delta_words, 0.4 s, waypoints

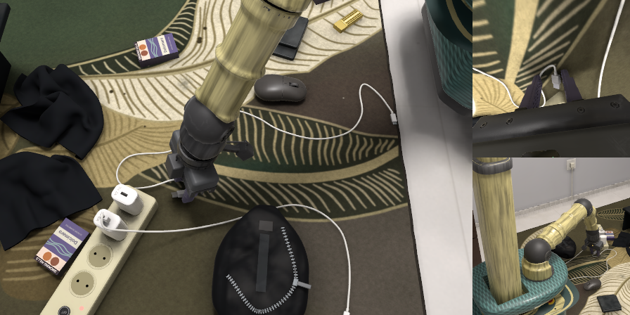R -102 778 298, -27 96 -12, 38 -1 -93, 35. Camera 803, 0 91 42, 100 0 0

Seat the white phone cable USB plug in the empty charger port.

R right 0 close 35
